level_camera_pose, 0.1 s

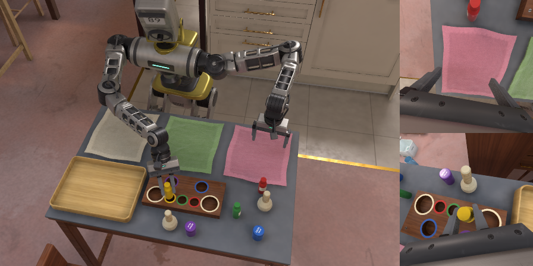R -151 1213 721, 13 82 -55, -97 0 -23, 29. L 235 1168 911, 0 100 0, -95 0 33, 110. Base. Camera 1300, -2 77 63, 100 3 0
R462803430513582445403500477029 L559792478500600500405500533110 B500500500

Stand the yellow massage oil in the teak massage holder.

R463805430513582445403500477025
